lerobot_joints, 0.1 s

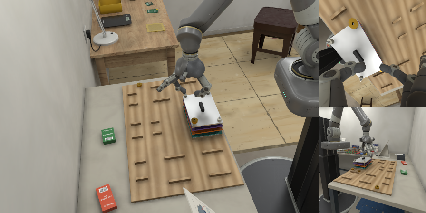R joints -1 19 -2 121 -11 46 10, 508 -9 148, 1 0 -100, 91 -41 1, 34, tips 0 -30 157, 30 124 157, 0 28 160, -30 122 159. Torso joints 813. Base. Camera 560 1025 966, 6 -76 -65, -100 -2 -7
{"j1.pos": -0.8, "j2.pos": 19.1, "j3.pos": -2.3, "j4.pos": 121.1, "j5.pos": -10.6, "j6.pos": 45.7, "j7.pos": 10.0, "grip.pos": 22, "thumb_x.pos": 0.0, "thumb_y.pos": -29.8, "thumb_z.pos": 157.3, "index_x.pos": 30.3, "index_y.pos": 124.2, "index_z.pos": 157.1, "middle_x.pos": 0.0, "middle_y.pos": 27.7, "middle_z.pos": 159.9, "ring_x.pos": -30.3, "ring_y.pos": 122.0, "ring_z.pos": 159.4, "t1.pos": 812.8, "forward.pos": 0.0, "left.pos": 0.0, "turn_left.pos": 0.0}

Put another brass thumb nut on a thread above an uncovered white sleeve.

{"j1.pos": 5.3, "j2.pos": 21.1, "j3.pos": -1.8, "j4.pos": 120.5, "j5.pos": -10.7, "j6.pos": 43.6, "j7.pos": -2.2, "grip.pos": 22, "thumb_x.pos": 0.0, "thumb_y.pos": -30.1, "thumb_z.pos": 157.4, "index_x.pos": 30.3, "index_y.pos": 123.8, "index_z.pos": 157.6, "middle_x.pos": 0.0, "middle_y.pos": 27.8, "middle_z.pos": 159.8, "ring_x.pos": -30.3, "ring_y.pos": 125.2, "ring_z.pos": 156.3, "t1.pos": 812.7, "forward.pos": -0.1, "left.pos": 0.0, "turn_left.pos": 0.0}
